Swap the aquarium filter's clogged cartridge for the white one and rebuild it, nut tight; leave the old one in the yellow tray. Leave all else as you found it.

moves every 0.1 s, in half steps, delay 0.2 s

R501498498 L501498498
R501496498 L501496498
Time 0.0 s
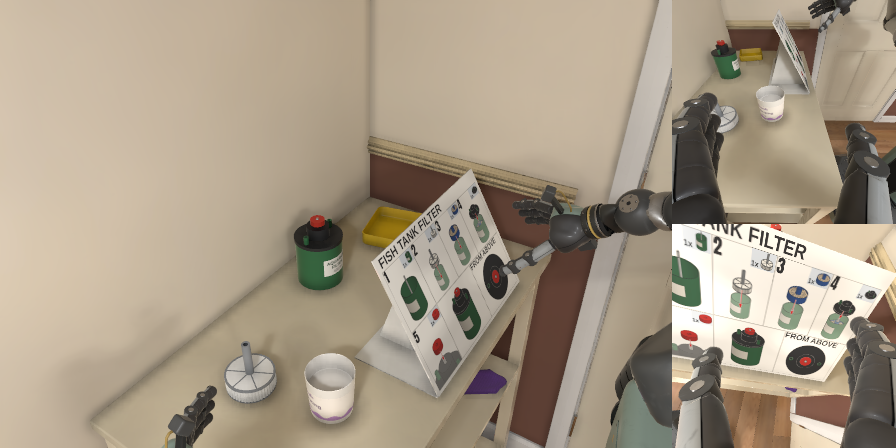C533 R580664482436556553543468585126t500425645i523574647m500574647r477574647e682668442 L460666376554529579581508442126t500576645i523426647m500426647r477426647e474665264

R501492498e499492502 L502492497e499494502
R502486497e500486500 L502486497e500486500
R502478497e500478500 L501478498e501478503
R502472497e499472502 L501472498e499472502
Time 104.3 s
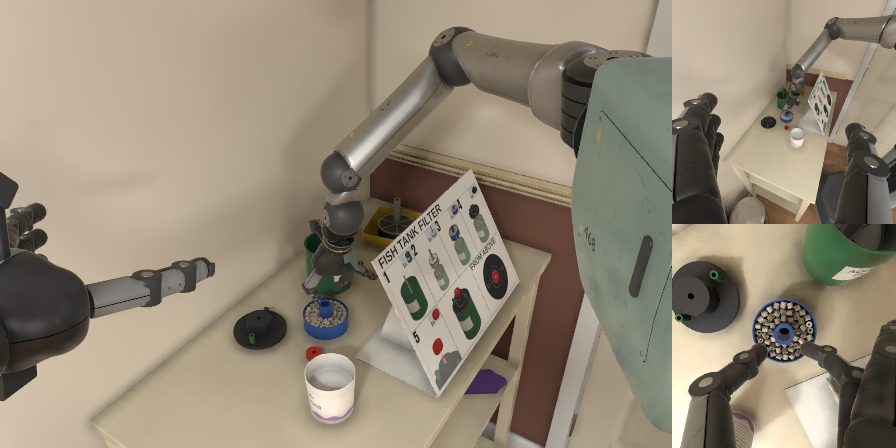C533 R486697490483595525583500556033t500474645i523598633m500525646r477603629e548580500 L447570346520529594597508477126t500576645i523426647m500426647r477426647e503569248

R494540509
R498536501
R502530499
R503524498
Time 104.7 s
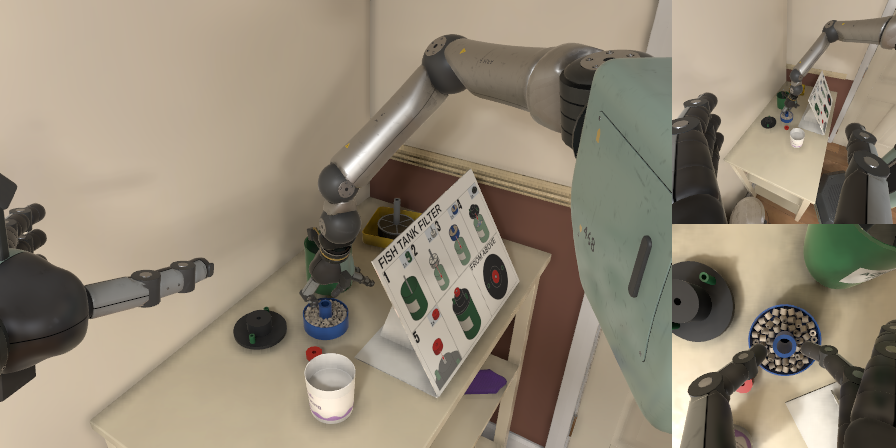C533 R484704492484595525583499556035t500473645i523598633m500526646r477603629e546583498 L447570347520529594597508477126t500576645i523426647m500426647r477426647e503569248

R502512499
hold
hold
hold
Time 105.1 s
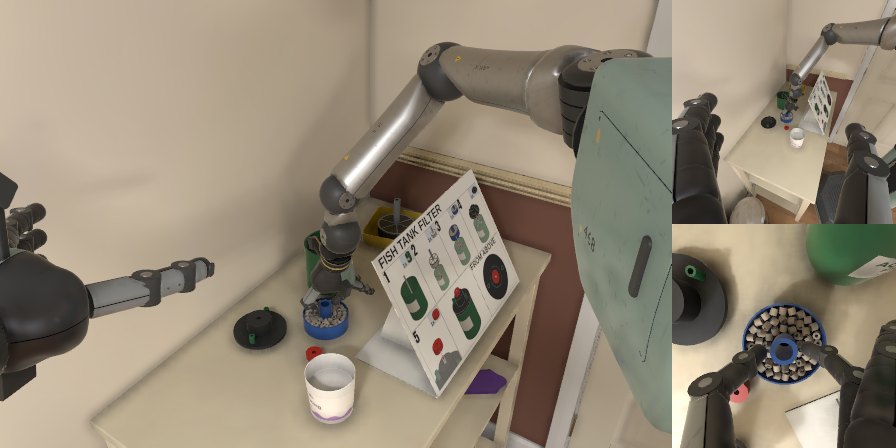C533 R484709492484595525583499556035t500473645i523598633m500526646r477603629e543586497 L447570346520529594597508477126t500576645i523426647m500426647r477426647e503569248

hold
hold
R500496500
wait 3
Rt500503500m500497500
Rt500504500m500496500
Rm500496500
Rt500504500m500496500
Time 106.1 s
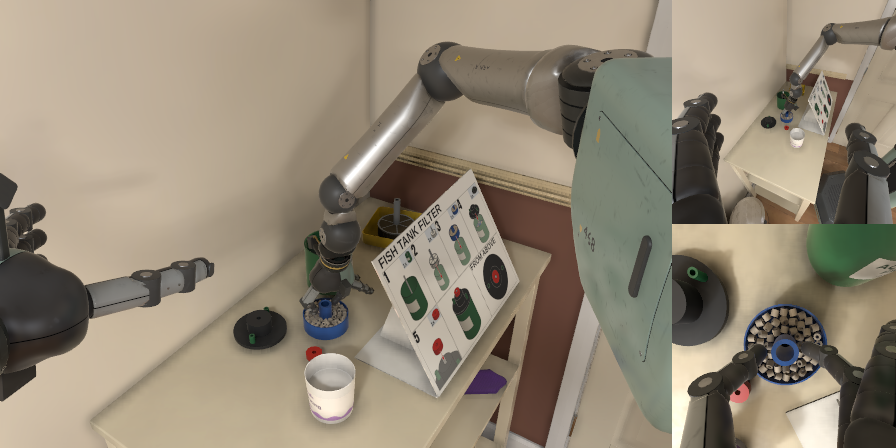C533 R484709492483595525583500556035t500473645i523598633m500526646r477603629e543585497 L447570346520529594597508477126t500576645i523426647m500426647r477426647e503569248

Rt500504500m500496500
Rt500504500m500496500
Rt500504500m500501500
Rt500499500m500499500
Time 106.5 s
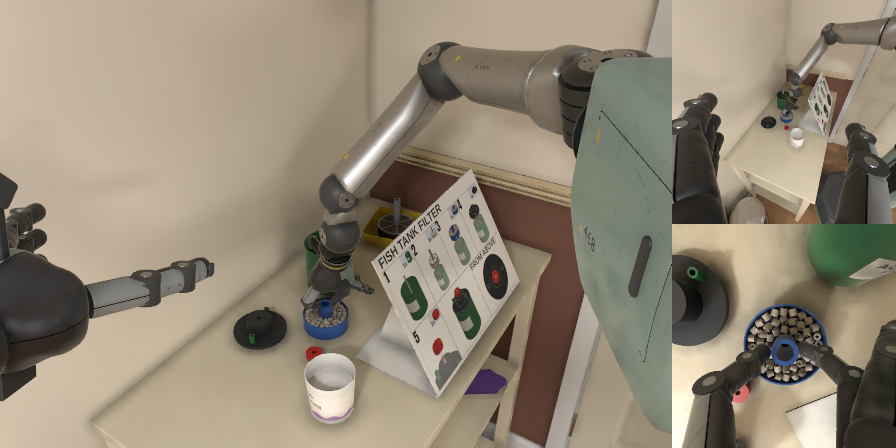C533 R484709492483595525583500556026t500477645i523598633m500521646r477603629e543585497 L447570346520529594597508477126t500576645i523426647m500426647r477426647e503569248

Rt500507498i500503497m500487496r500497502
Rt500514495i500501500m500475490r500494505
Rt500520491i500497502m500469485r500494505
Rt500520491i500495504r500494505
R502484499t500521491i500494505m500471486r500494505
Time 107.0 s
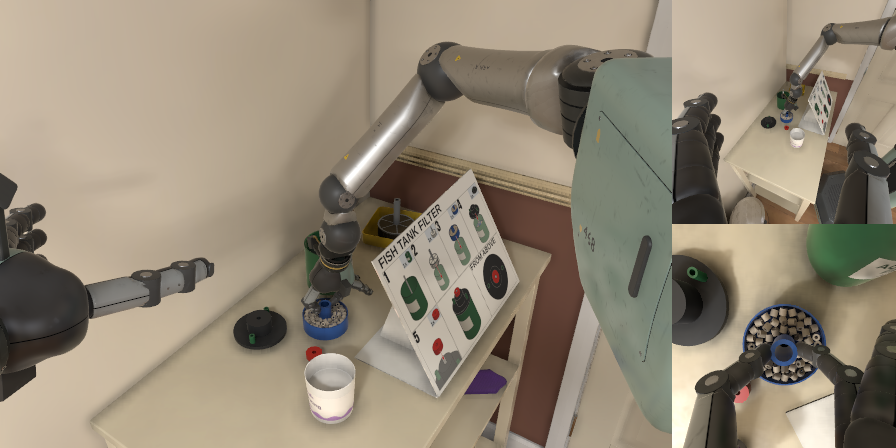C533 R484709492483595525583499556020t500480645i523597634m500518646r477599632e543585497 L447570346520529594597508477126t500576645i523426647m500426647r477426647e503569248

R502458499i500493505r500493505
R502432499i500495503r500493504e520466515
R504414502i500497502r500493504e526462516
R503406508500500500500i500496502r500493504e533466516
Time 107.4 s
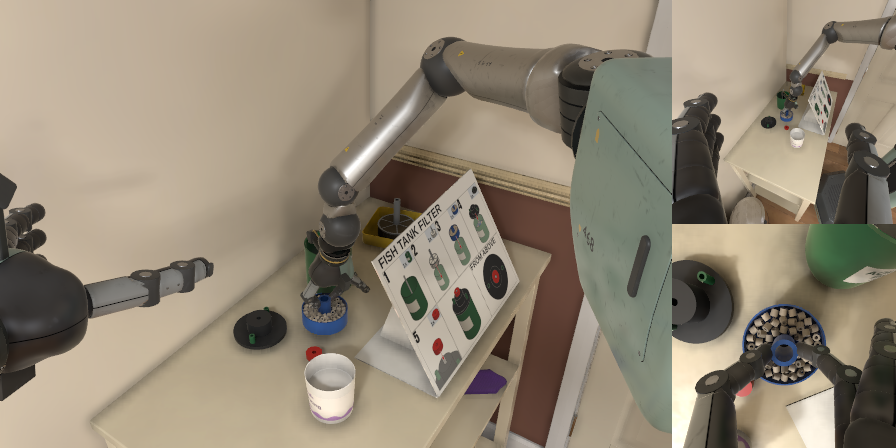C533 R484705492483595525583500556019t500480644i523592638m500518646r477593637e545584498 L447570347520529594597508477126t500576645i523426647m500426647r477426647e503569248

R501406516i500495503r500493504e536468517
R502410528500504500500i500496502r500493504e532472512
R502414538500510500500i500496502r500494503e528476509
R503420547500514500500
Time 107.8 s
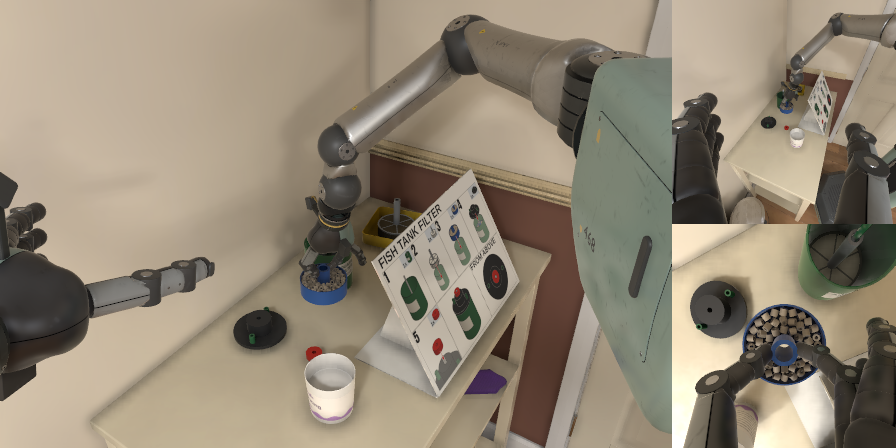C533 R484684495483595525583500556019t500481644i523586642m500518646r477584642e553576502 L447570346520529594597508477126t500576645i523426647m500426647r477426647e503569248

R503426557502516499500i500496502r500497501
R504438555502516499500
R503454547500514500500
R503472529500510500500
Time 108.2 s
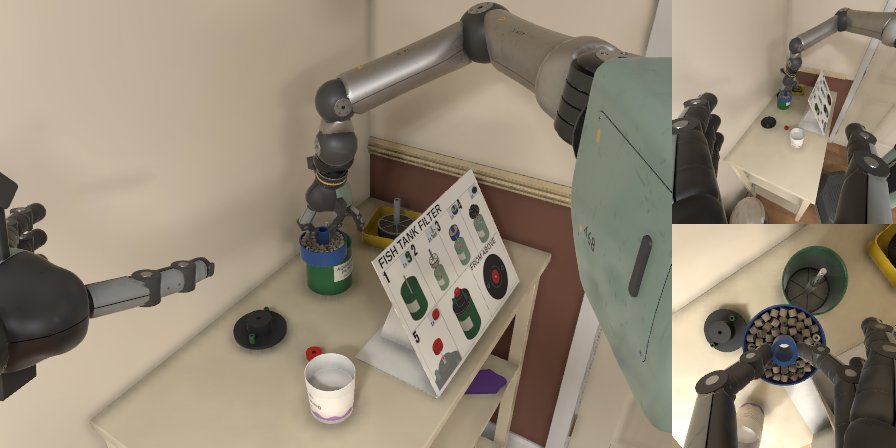C533 R485667506485595527588500547019t500481644i523582644m500518646r477578645e561572504 L447570347520529594597508477126t500576645i523426647m500426647r477426647e503569248

R504486512
Ri500498501
hold
hold
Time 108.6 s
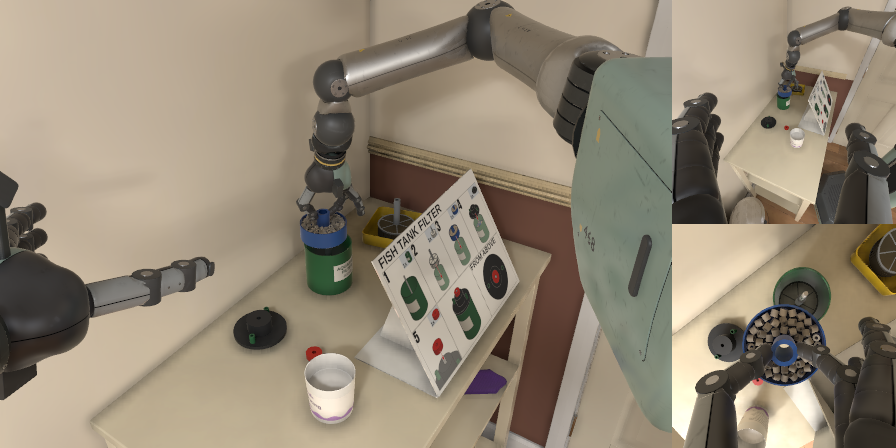C533 R485663512487595527591500541019t500481644i523580644m500518646r477578645e563571504 L447570347520529594597508477126t500576645i523426647m500426647r477426647e503569248

hold
hold
hold
hold
R505498528
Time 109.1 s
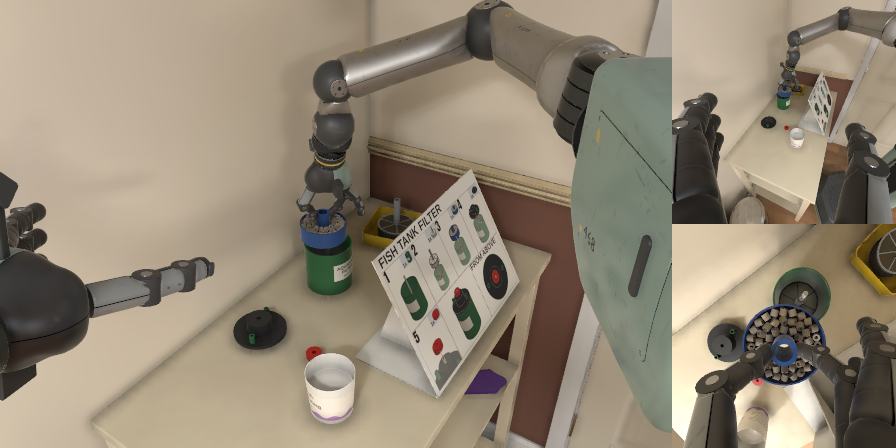C533 R485663511487595527591500541019t500481644i523579645m500518646r477578645e563571504 L447570347520529594597508477126t500576645i523426647m500426647r477426647e503569248

R507498556
R508498568
R507498566
R506500551
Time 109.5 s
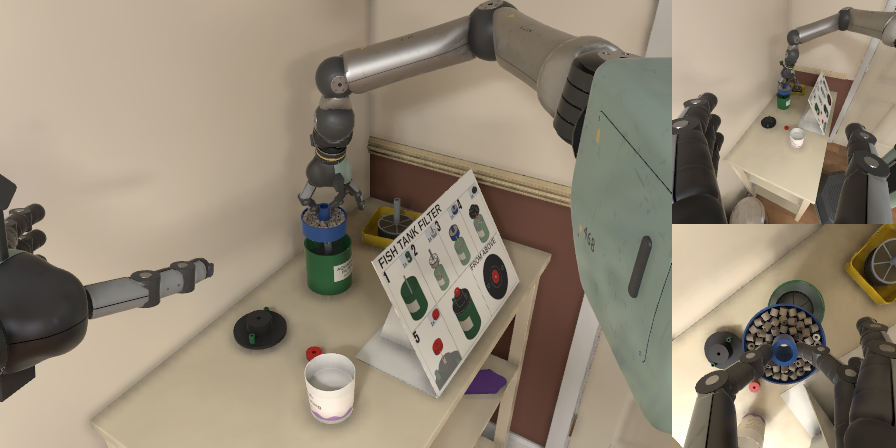C533 R486663519487595527591500541019t500481644i523579645m500518646r477578645e564571505 L447570346520529594597508477126t500576645i523426647m500426647r477426647e503569248

R504502531
R503510515
R502518506
R503526501
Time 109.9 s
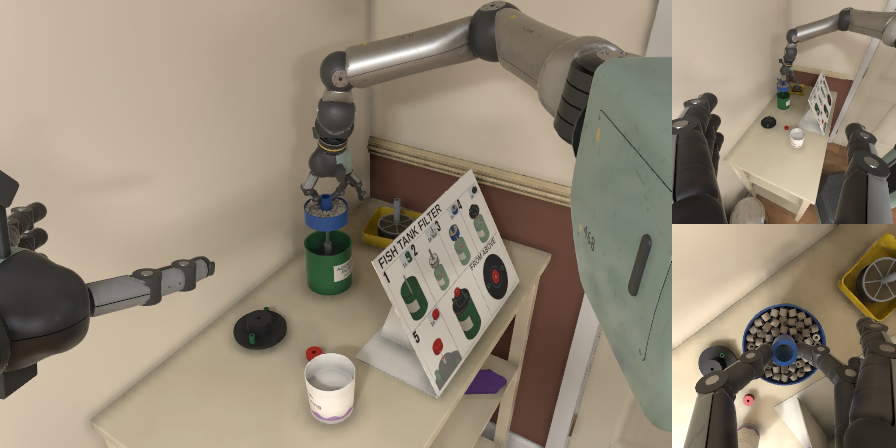C533 R487664529487595527591500542019t500481644i523579645m500518646r477578645e566571505 L447570347520529594597508477126t500576645i523426647m500426647r477426647e503569248

R503530498
R503542498
R503550498
R503542498
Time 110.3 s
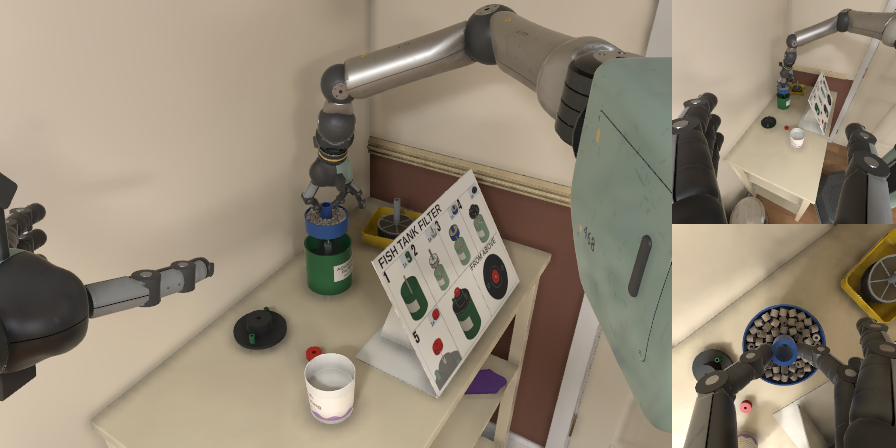C533 R487671531487595527591500541019t500481644i523579645m500518646r477578645e564573505 L447570347520529594597508477126t500576645i523426647m500426647r477426647e503569248

R502530496
R502522496
R505516497
R505508497
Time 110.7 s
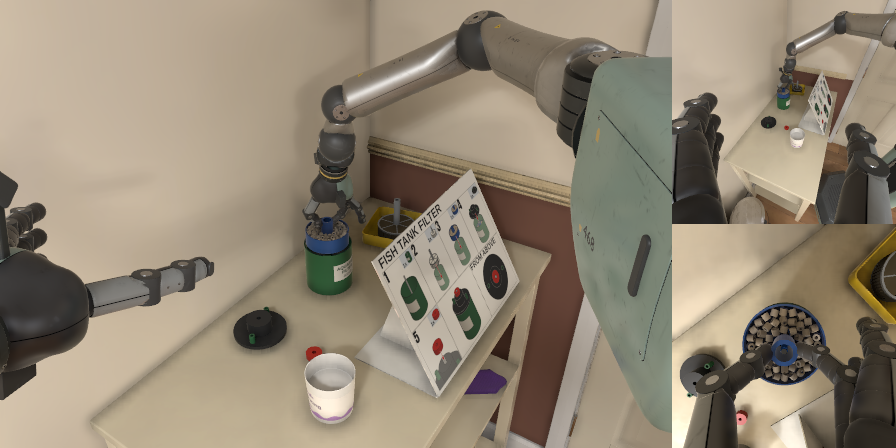C533 R486680531487595527591500542019t500481644i523579645m500518646r477578645e561575504 L447570347520529594597508477126t500576645i523426647m500426647r477426647e503569248

hold
hold
hold
hold
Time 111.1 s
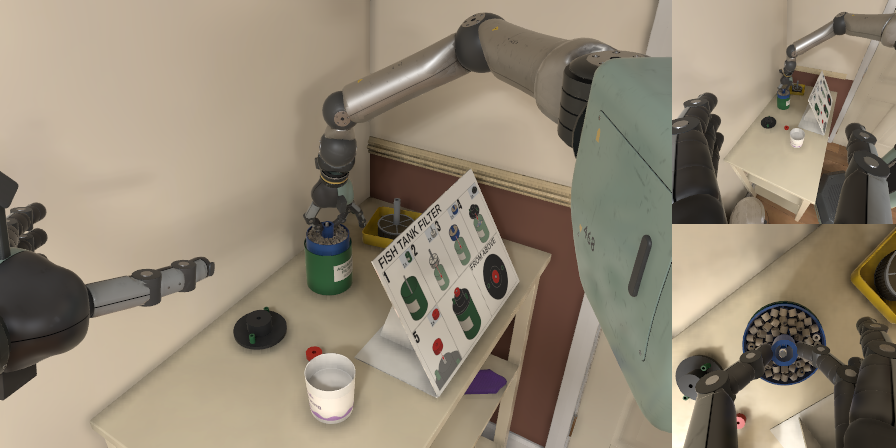C533 R487683530487595527591500542019t500481644i523579645m500518646r477578645e560576504 L447570347520529594597508477126t500576645i523426647m500426647r477426647e503569248

hold
R501494497
hold
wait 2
R503518498e478498496
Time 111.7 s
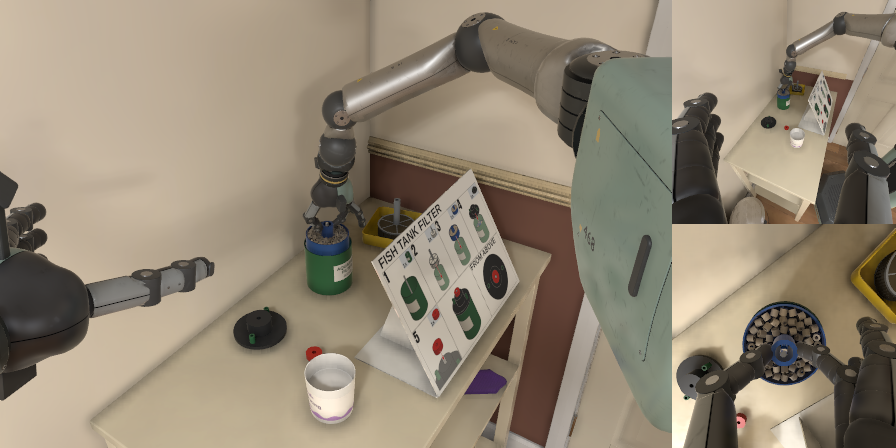C533 R487682530487595527591500541019t500481644i523579645m500518646r477578645e560576504 L447570347520529594597508477126t500576645i523426647m500426647r477426647e503569248

R503542498e473508492
R501550497e467518491
R503550498
R501538497
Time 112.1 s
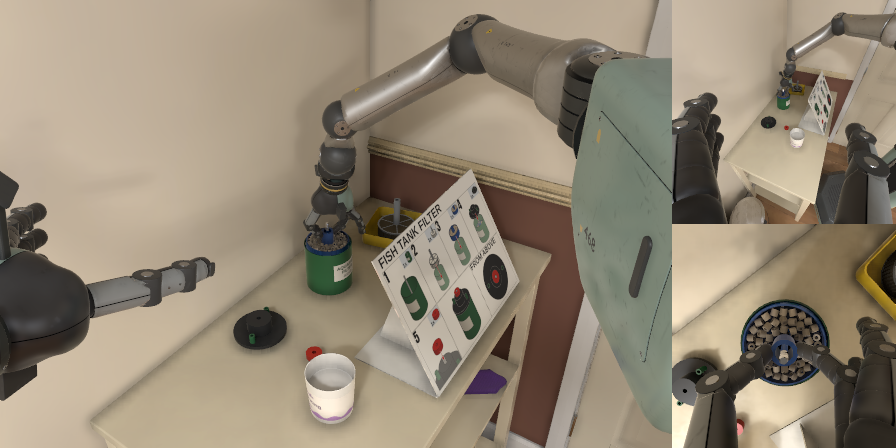C533 R487689530487595527591500541019t500481644i523579645m500518646r477578645e557576503 L447570347520529594597508477126t500576645i523426647m500426647r477426647e503569248

R503528498
R505522497
R503514498
R502506496
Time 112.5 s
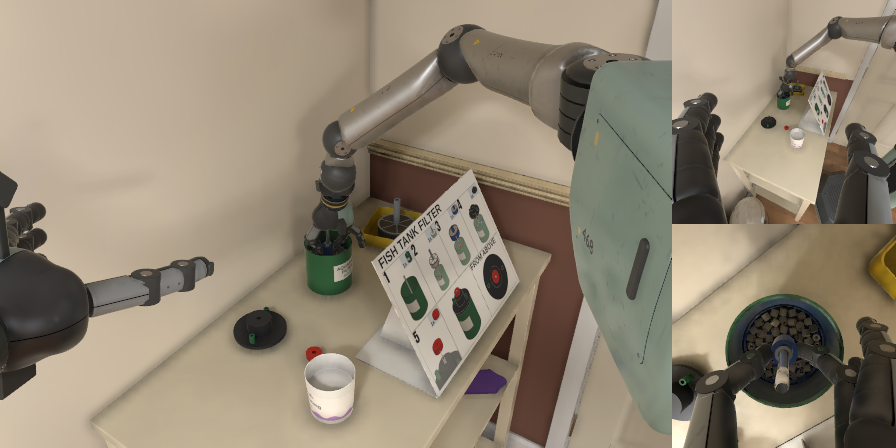C533 R486697531487595527591500541019t500481644i523579645m500518646r477578645e553580501 L447570347520529594597508477126t500576645i523426647m500426647r477426647e503569248

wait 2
Rt500515494m500477490
Rt500505498m500492497
Rt500499500m500500501
Rm500501500
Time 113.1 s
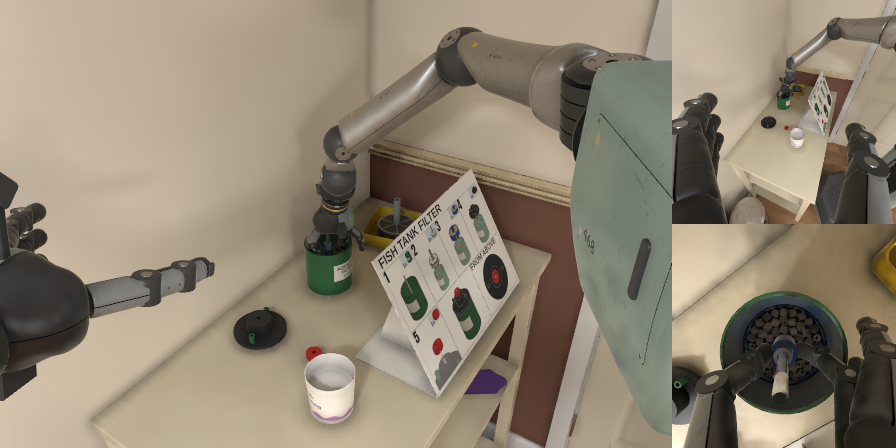C533 R486699530487595528591500542022t500480644i523579645m500519646r477578645e552581501 L447570347520529594597508477126t500576645i523426647m500426647r477426647e503569248

Rt500499500
R502492499t500499500m500500499
R502470499t500497500m500502500
R502446499t500494500i500508496m500505500r500508496
R502426499t500494500i500514492m500506500r500516491
R501414497i500514492m500504500r500517490
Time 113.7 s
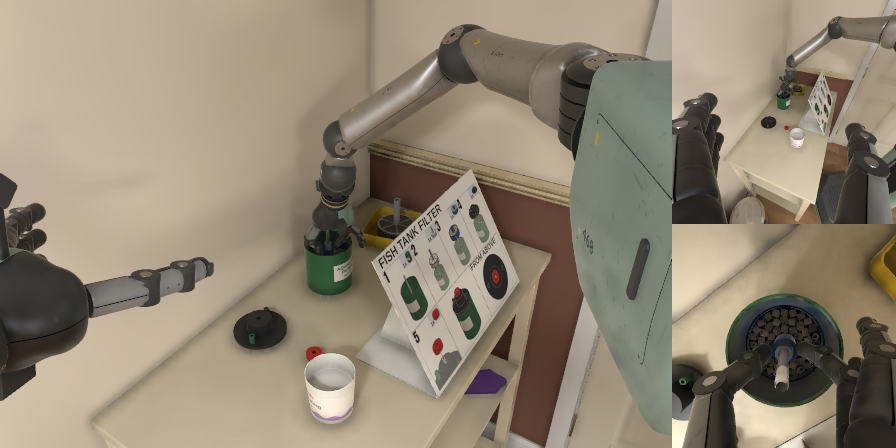C533 R486695530487595527591500542026t500477644i523579645m500521646r477578645e553580502 L447570347520529594597508477126t500576645i523426647m500426647r477426647e503569248

R498404490i500512492r500516490
R491404480502500499500i500509493r500510492
R481428462507502500500i500508493r500507494
R471458444515504504500i500508493r500504496
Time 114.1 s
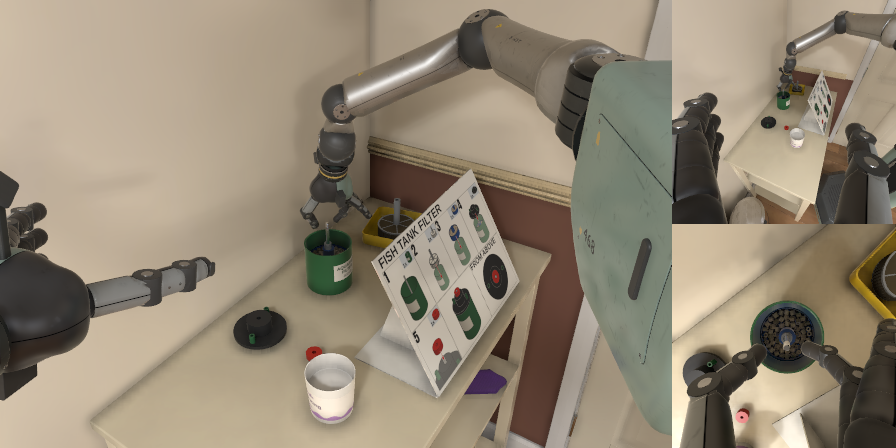C533 R486676529487595528591501542036t500472644i523595636m500526646r477597634e561574504 L447570347520529594597508477126t500576645i523426647m500426647r477426647e503569248

R464498427522506507500
R458526412525506507500r500502499e414502474
R458546408525506507500
R457552410523506508500
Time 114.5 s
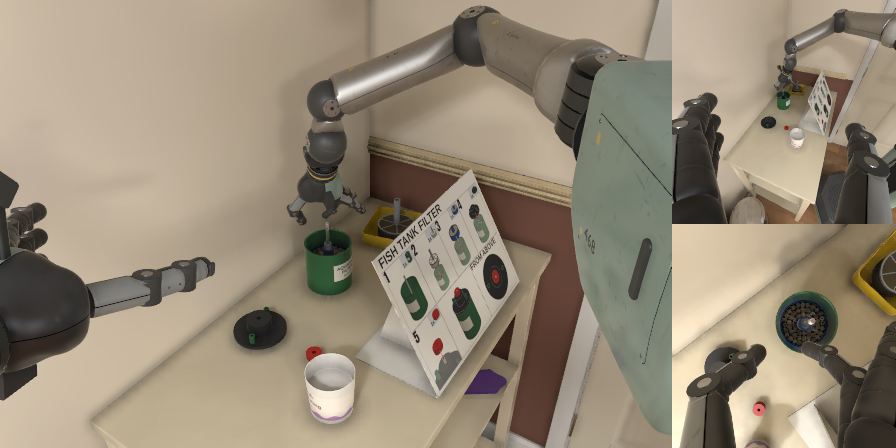C533 R480670519485592537592499539036t500472644i523600632m500526646r477601630e557573503 L447570347520529594597508477126t500576645i523426647m500426647r477426647e503569248

R458556412523506508500
R458554412523506508500
R460554414523506508500
R458554415523506508500
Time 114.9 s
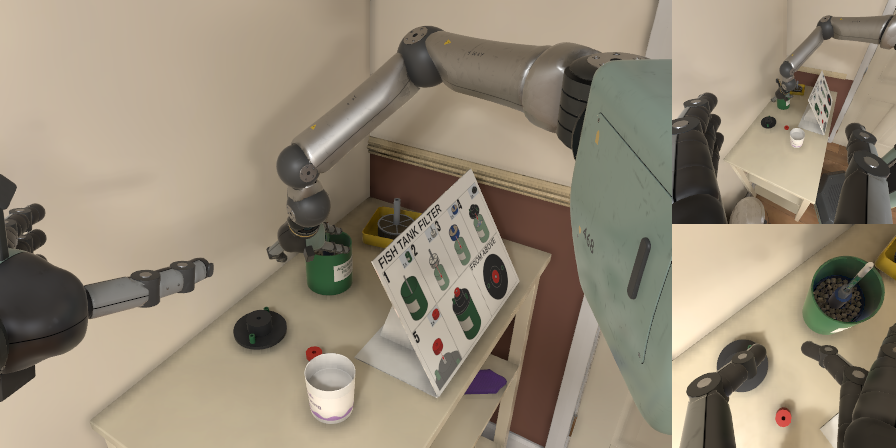C533 R470681500482582554594498534036t500472644i523601630m500526646r477603629e534578493 L447570346520529594597508477126t500576645i523426647m500426647r477426647e503569248

R457556413524504510500
R458554415522504511500
R463548421518504509500
R470538436516504506500
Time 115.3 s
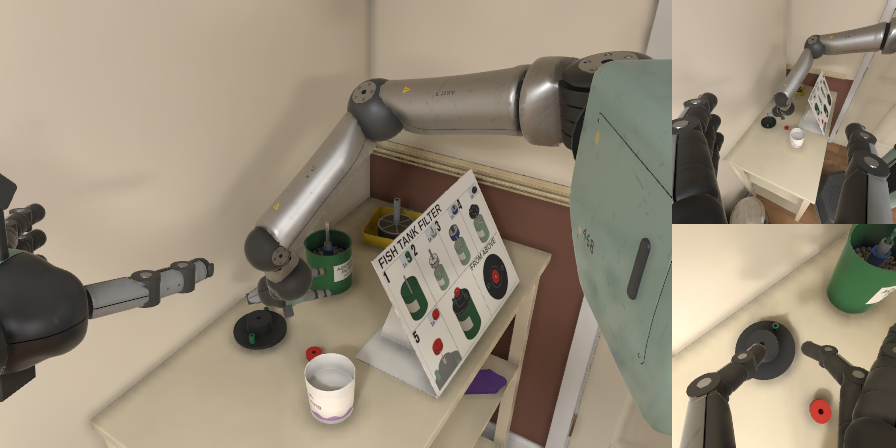C533 R459695480479569569595499530036t500472644i523601630m500526646r477603629e513591471 L447570346520529594597508477126t500576645i523426647m500426647r477426647e504569248

R484522463511502505500
hold
hold
hold
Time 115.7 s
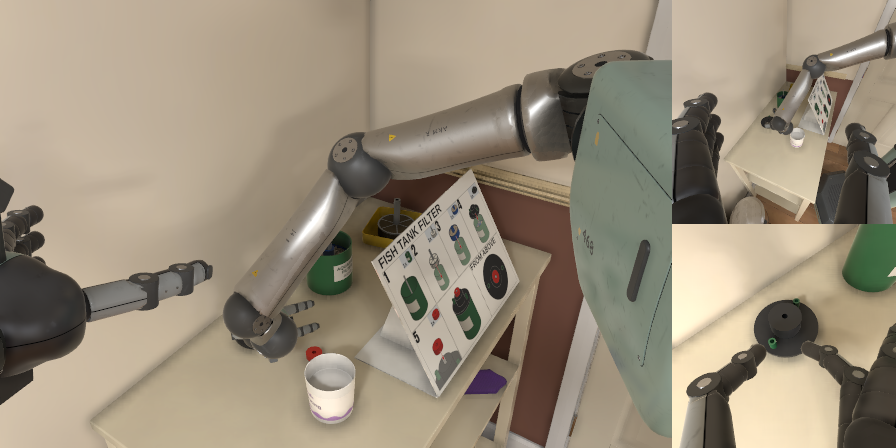C533 R453701468479561576596500527036t500472644i523601630m500526646r477603629e504604449 L447570346520528594597508477126t500576645i523426647m500426647r477426647e504569247

hold
hold
hold
R502500503
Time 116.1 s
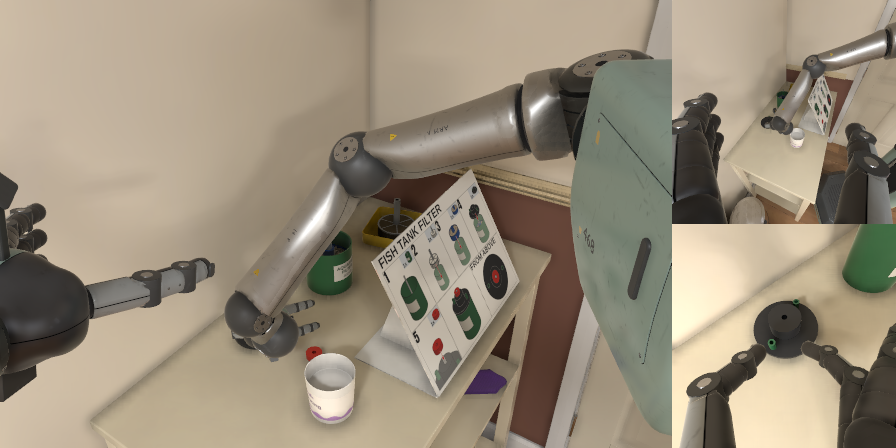C533 R453701469478561576596500527036t500472644i523601630m500526646r477603629e504604449 L447570346520529594597508477126t500576645i523426647m500426647r477426647e504569247

hold
R504498502
hold
hold
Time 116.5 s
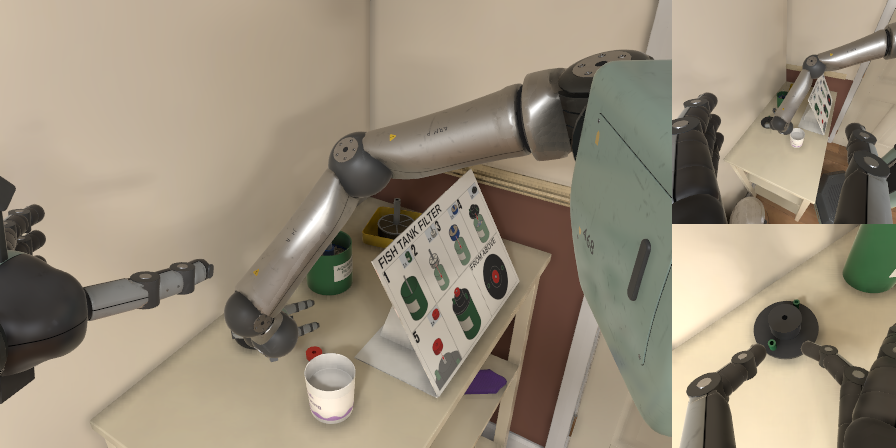C533 R453702469478561576596500527036t500472644i523601630m500526646r477603629e505604449 L447570346520528594597508477126t500576645i523426647m500426647r477426647e504569247

R497502517t500496500m500505500
R494506533t500492500m500508500
R492508542t500489500m500511500
R491508540t500488500m500512500
R491506540t500490500m500510500
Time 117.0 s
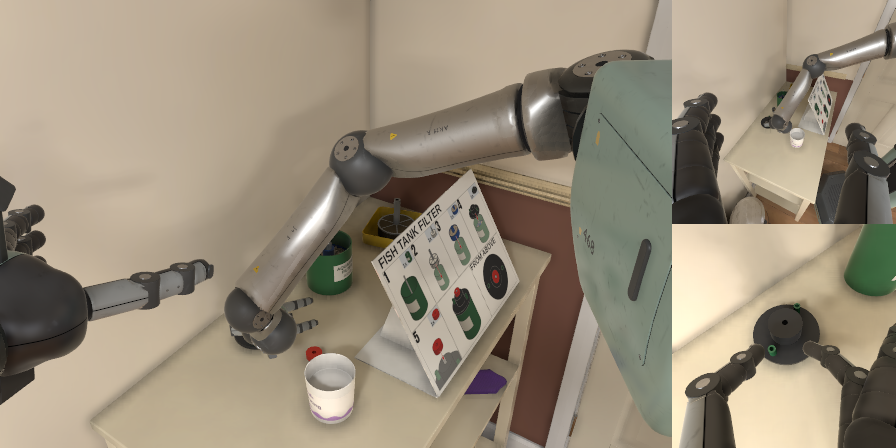C533 R453702471479561576596500527039t500471644i523601630m500528646r477603629e505604450 L447570346520528594597508477126t500576645i523426647m500426647r477426647e504569247

R492506537
R492514535
R496524529
R500532517
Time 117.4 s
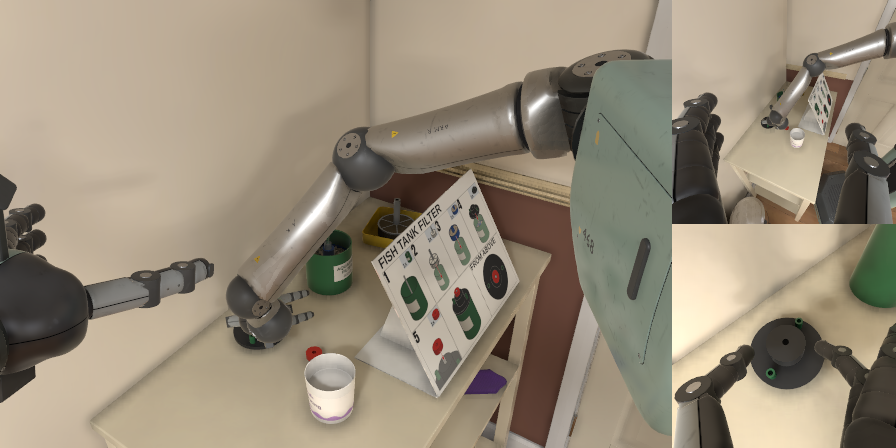C533 R450704481479561576596500527064t500459644i523602630m500541647r477603629e506604453 L447570346520529594597508477126t500576645i523426647m500426647r477426647e504569247

R502538506
R502534499
R503528498
hold
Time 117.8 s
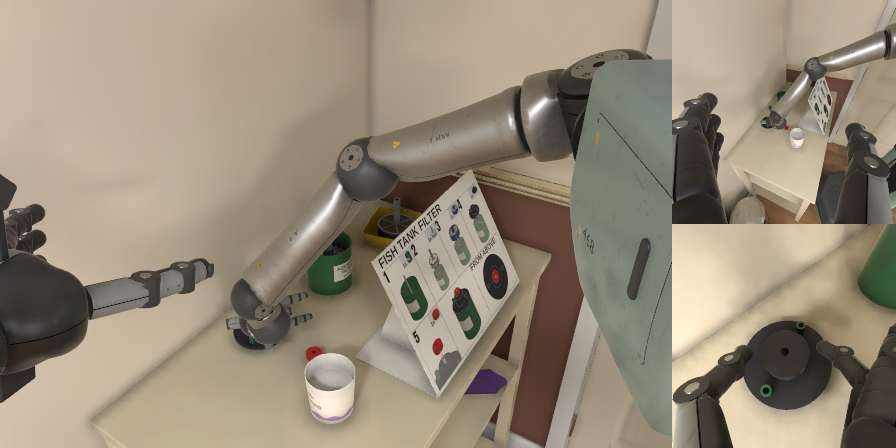C533 R449711486479561576596500527067t500457644i523602630m500542646r477603629e507609450 L447570346520529594597508477126t500576645i523426647m500426647r477426647e504569247

R503502501
hold
R503498501
hold
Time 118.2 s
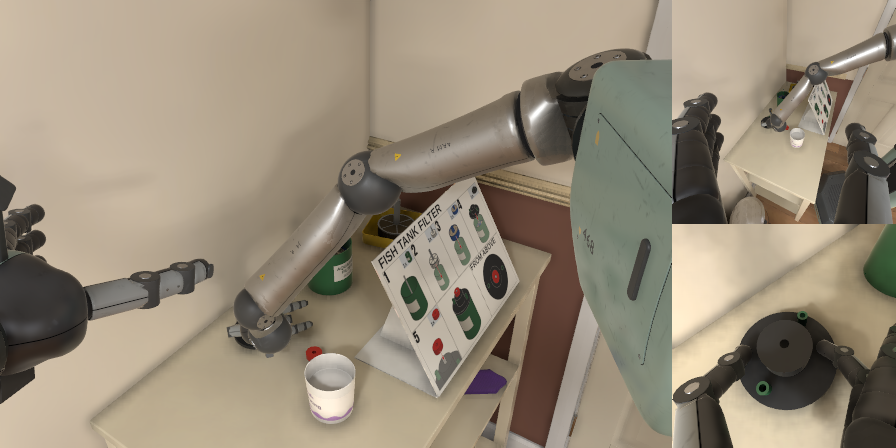C533 R449715485478561576596500527067t500457644i523602630m500542646r477603629e508612448 L447570346520528594597508477126t500576645i523426647m500426647r477426647e504569247

hold
Rt500504500i500501499m500496500
Rt500505500m500495500
Rm500495500
Rt500505500m500495500
Rt500505500m500495500
Rm500495500
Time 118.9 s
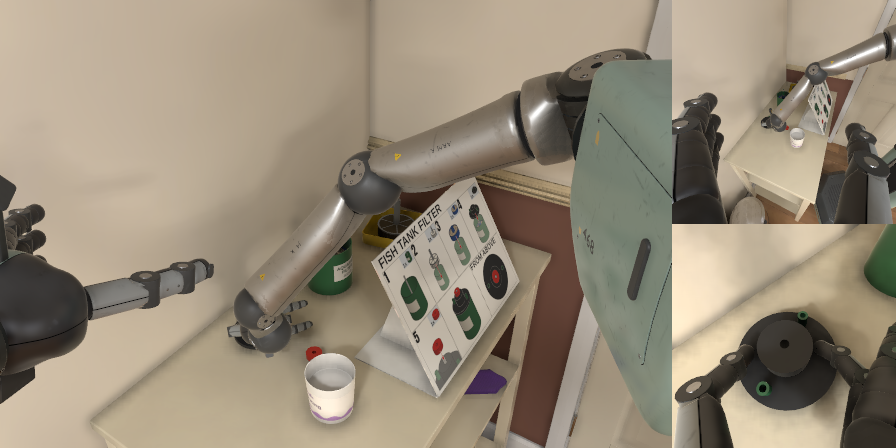C533 R449715485478561576596500527061t500460644i523601631m500539646r477603629e508612448 L447570346520528594597508477126t500576645i523426647m500426647r477426647e504569247

Rt500505500m500499500
Rt500504500m500501500
Rt500504500m500501500
Rm500493499
Rt500511498i500499501m500479496r500497503
Rt500519495i500496504m500468491r500494505
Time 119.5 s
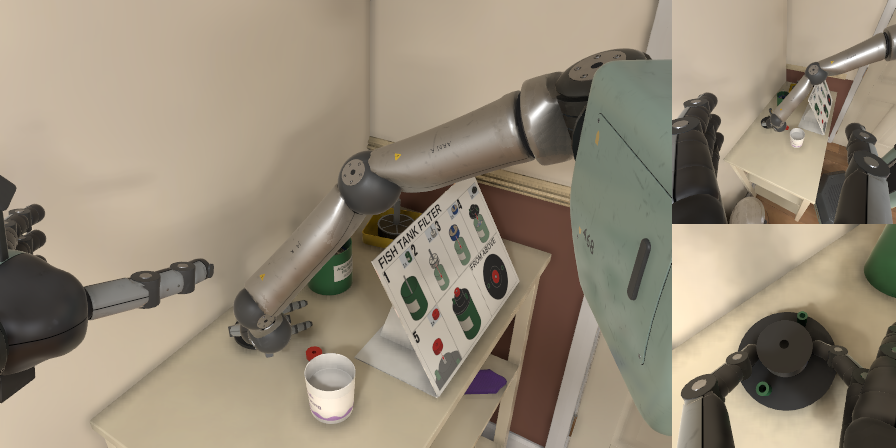C533 R449715485478561576596500527050t500467645i523601631m500535646r477603629e508612448 L447570346520528594597508477126t500576645i523426647m500426647r477426647e504569247

R504482502t500521494i500493506m500467489r500492506
R505454504t500523493i500492506m500467489r500493505
R512428514t500524493i500494505r500494505
R527414525500504500500i500494504r500493504e501436558
R541412538500506500500i500494504r500493504e509436562
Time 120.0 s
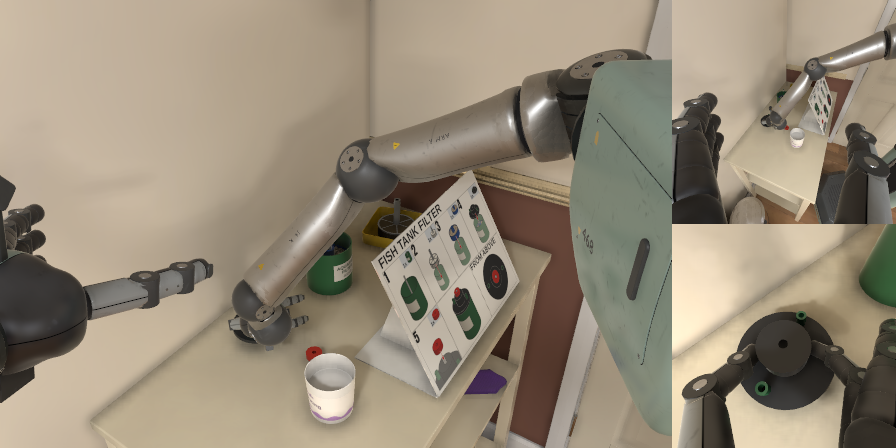C533 R449709486478561576596500528047t500467645i523594637m500532646r477594636e507608451 L447570346520528594597508477126t500576645i523426647m500426647r477426647e504569247

R546418546500508500500t500523493r500496503
R550424551500508500500i500495503
R550424551502508499500
R550424551502508499500
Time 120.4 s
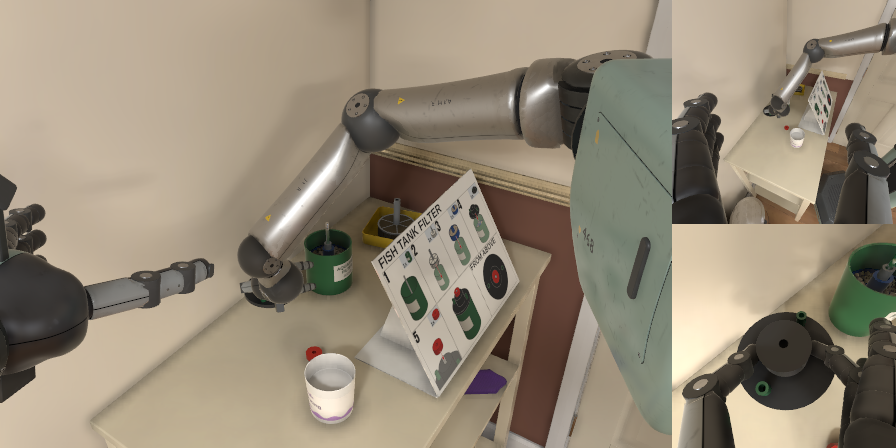C533 R456694493481561576597500524047t500468645i523588640m500532647r477585642e510594467 L447570346520528594597508477126t500576645i523426647m500426647r477426647e504569247

R550424551500508500500i500498501
R547430547500506500500e538454544
R541442538502506499500i500498501e522452528
R527458525e511466512
